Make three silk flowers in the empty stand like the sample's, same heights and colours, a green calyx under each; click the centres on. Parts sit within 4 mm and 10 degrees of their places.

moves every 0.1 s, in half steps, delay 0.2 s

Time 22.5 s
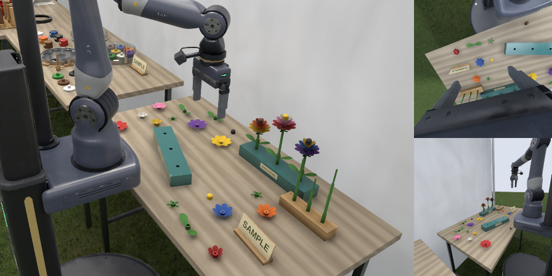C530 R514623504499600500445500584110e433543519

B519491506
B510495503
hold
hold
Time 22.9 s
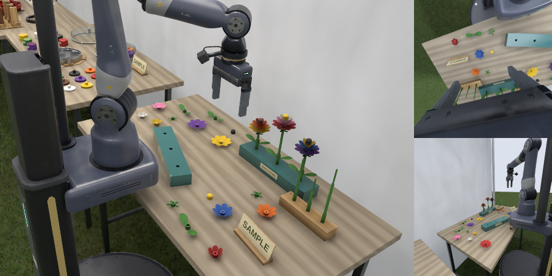C530 R524623508499600500443500582110e443543521

hold
hold
R504502499500500500460
R521508495500502500460
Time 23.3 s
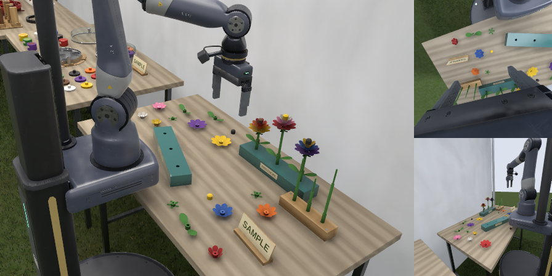C530 R524622508499600500443500582110e443543521

R544514490500504500460
R569522485500506500460
R585528481500510500460
R594530478500512500460
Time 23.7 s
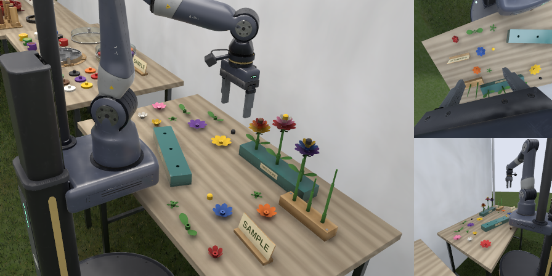C530 R532625505499600500446500584079e452543519

R594530478500512498460
R594528478500512498463
R594528478500512498500
R593528480500512498500
